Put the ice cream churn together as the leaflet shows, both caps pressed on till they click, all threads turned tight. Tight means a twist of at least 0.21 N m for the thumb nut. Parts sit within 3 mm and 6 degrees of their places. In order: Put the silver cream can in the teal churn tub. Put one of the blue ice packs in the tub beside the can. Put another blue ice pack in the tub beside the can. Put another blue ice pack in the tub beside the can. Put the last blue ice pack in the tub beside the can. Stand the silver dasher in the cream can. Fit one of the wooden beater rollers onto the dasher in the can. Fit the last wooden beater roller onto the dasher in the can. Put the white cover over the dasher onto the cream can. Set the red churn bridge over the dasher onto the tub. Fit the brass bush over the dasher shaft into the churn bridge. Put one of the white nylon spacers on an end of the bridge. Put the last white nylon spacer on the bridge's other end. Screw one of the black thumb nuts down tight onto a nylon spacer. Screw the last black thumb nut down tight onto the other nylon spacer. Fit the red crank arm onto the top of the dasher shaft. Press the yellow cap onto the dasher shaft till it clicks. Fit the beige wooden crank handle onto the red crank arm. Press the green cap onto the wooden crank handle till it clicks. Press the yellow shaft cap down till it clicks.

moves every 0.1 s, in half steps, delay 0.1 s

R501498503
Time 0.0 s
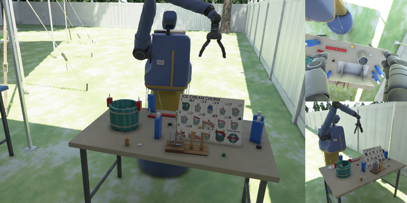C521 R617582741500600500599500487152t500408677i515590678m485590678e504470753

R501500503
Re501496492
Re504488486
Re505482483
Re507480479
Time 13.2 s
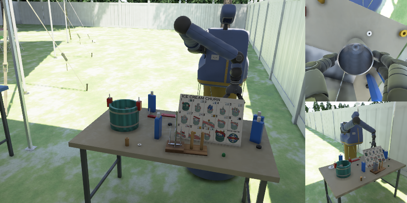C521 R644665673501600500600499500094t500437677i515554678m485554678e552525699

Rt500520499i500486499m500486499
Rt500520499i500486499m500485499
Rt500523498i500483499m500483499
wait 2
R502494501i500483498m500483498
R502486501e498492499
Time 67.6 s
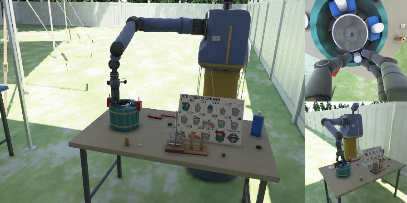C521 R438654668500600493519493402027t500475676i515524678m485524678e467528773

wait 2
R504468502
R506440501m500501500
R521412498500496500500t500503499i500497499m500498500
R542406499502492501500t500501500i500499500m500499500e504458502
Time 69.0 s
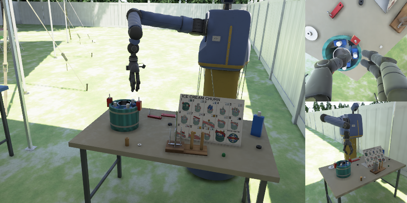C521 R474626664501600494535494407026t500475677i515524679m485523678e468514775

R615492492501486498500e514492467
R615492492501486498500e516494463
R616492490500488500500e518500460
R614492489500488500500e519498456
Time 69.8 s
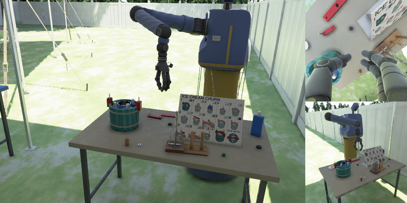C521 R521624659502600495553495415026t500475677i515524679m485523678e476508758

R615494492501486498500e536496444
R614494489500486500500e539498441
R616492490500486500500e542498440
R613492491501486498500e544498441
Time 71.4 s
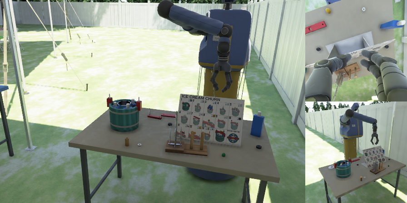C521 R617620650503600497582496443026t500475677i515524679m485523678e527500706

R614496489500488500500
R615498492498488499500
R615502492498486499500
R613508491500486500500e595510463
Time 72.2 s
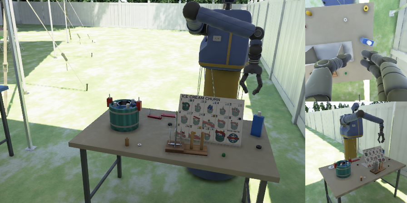C521 R664624645504600499592496460026t500475677i515524679m485523678e568503689

R570580496498490499500
R547588497498492499500e549562482
R523580502
R508558501498498499500e506558492
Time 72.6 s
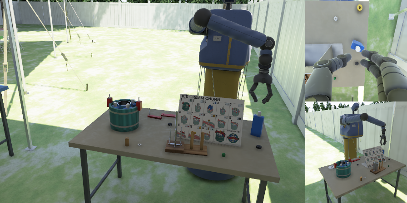C521 R680640643503600499594496467026t500475677i515524679m485523678e583514684

R499532502e493546495
R498512504e492522499
hold
hold
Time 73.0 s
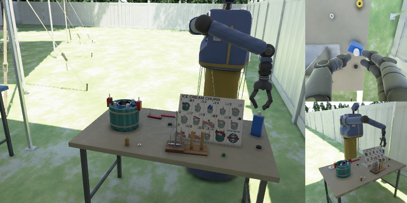C521 R680648643504600499595496468026t500475677i515524679m485523678e584522683

hold
hold
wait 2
R499500502
R497500501
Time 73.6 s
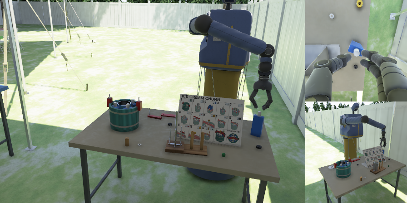C521 R680648643504600498595496468026t500475677i515524679m485523678e584522683

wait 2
R501498503
hold
R501508503
R502526501
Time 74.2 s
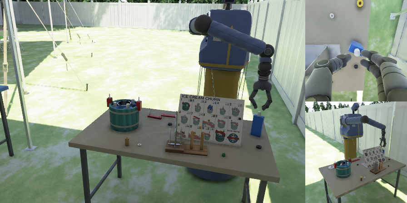C521 R680648643504600498595496468026t500475677i515524679m485523678e584522683

R502538501
R502538501
R502526501500500500500
R501512503
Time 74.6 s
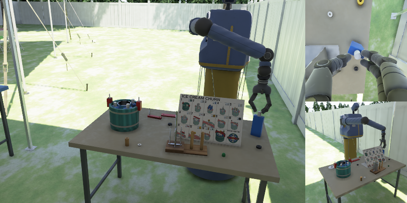C521 R680655643504600499595496468026t500475677i515524679m485523678e584527682

hold
Rt500503500i500496500m500496500
Rt500505500i500494500m500494500
Rt500505500i500494500m500494500
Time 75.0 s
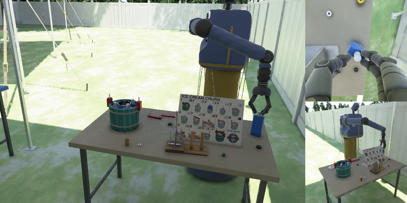C521 R680657643504600499595496468025t500476677i515523679m485523678e585528682

Rt500505500i500494500m500494500
Rt500505500i500494499m500494499
R501498503t500505500i500499499m500494499
Rt500503499i500496499m500497499
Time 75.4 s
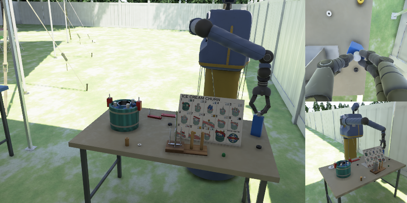C521 R680657643504600499595496468012t500482677i515517679m485516679e585528682

Rt500509496i500491497m500493497
Rt500514493i500486495m500488495
Rt500511495i500489496m500491496
Rt500512495i500489496m500490496
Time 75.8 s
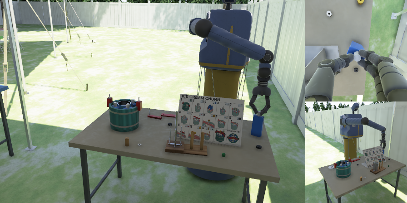C521 R680657643504600499595496468009t500483676i515516678m485515678e585528682

hold
Ri500489496
Rt500513495i500488496
Rm500489496
Rt500514494i500488495
hold
R501484503i500487495m500489496
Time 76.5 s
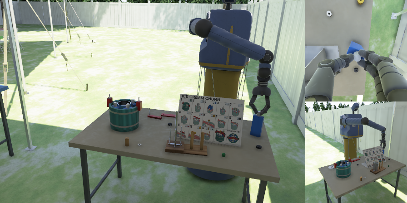C521 R680657643504600499595496468009t500483676i515515678m485514678e585528682

R501458503t500515494
R502428501500498500500m500488496e491450505
R502400501500496500500t500516493i500486495m500487495
R502384501500494500500t500517493
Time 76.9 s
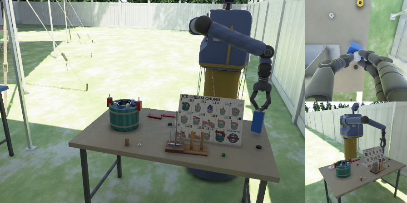C521 R680647643504600499595496469009t500483676i515515678m485514678e584523683

R501380503
R499382502502496501500i500486494e492428514
R497384501502496501500e495428515
R497384501500494500500e492428518
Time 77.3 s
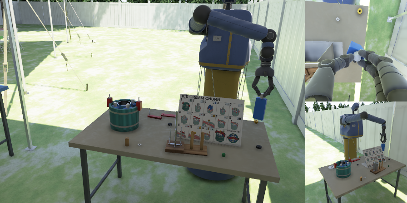C521 R680623643504600499596496472008t500484676i515515678m485514678e581508685

R489386504500494500500e486430522
R476386505502492501500e475428526
R459392508502492501500e462438527
R442402514502490501500e451424537
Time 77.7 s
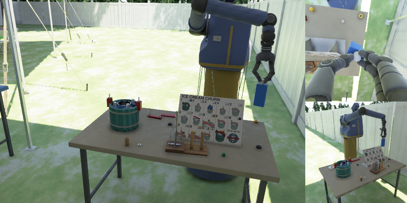C521 R676600644504600499597496477008t500484676i515515678m485514678e578492690

R425416517502488501500e452394555
R411428518500488500500e445390565
R403446521500488500500e429426558
R396462522502486501500e416462548
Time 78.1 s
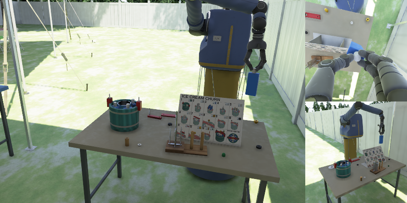C521 R660584647504600499599496485008t500484676i515515678m485514678e567472701

R390476522502484501500e411480544
R390486522502486501500e411486544
R392492522502486501500e413492545
R394496523502486501500e419496545
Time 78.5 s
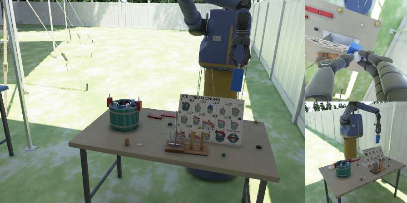C521 R636579652505600500600495496008t500484676i515515678m485514678e547465712

R393498525502486501500e420498548
R391498524501486503500e423498551
R392500522501486503500e425500552
R392500522501484503500e426502555
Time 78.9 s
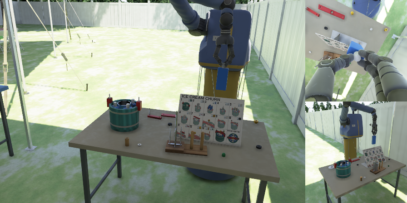C521 R613580657505600500600495506008t500484676i515515678m485514678e530464723

R392498522500484500500e429502556
R392500522500486500500e433502558
R392500522501486503500e437504558
R394498523501486503500e442506557
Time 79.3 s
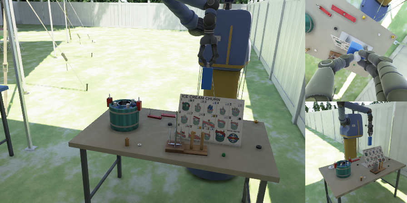C521 R589581661505600501598495517008t500484676i515515678m485514678e514464736

R394498523501486503500e443506560
R394498523500486500500e445508561
R391500524500486500500e447510560
R391498524501486503500e453508558
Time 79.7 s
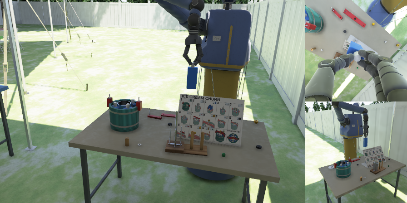C521 R565581666505600501596495528008t500484676i515515678m485514678e501465749

R392498522501486503500e458510556
R394500521501486503500e461510555
R392498522499484502500e461512555
R392496522499484502500e463512554
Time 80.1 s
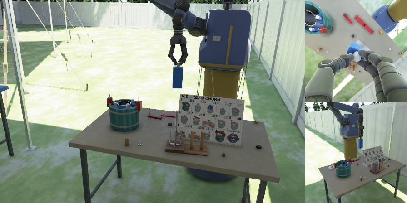C521 R541582670504600502593495538008t500484676i515515678m485514678e491467762

R393498525501486503500e468514549
R393500525501486503500e473512547
R394498523499486502500
R392498522499486502500e469526541
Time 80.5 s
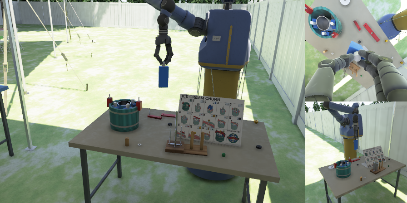C521 R518583675504600502588495548008t500484676i515515678m485514678e484469774

R392498522501486503500
R394500521501486503500
R392498522499486502500e483514530
R392498522499486502500e486512527
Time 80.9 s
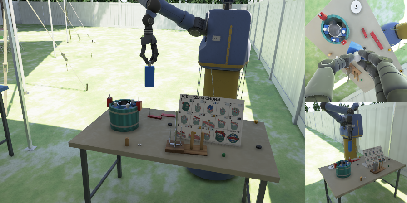C521 R494584680504600503582495557008t500484676i515515678m485514678e478474783

R394500523499486502500e489512519
R396506522501486503500e491514511
R394512521501486503500e489518506
R394520521501486503500e489520500
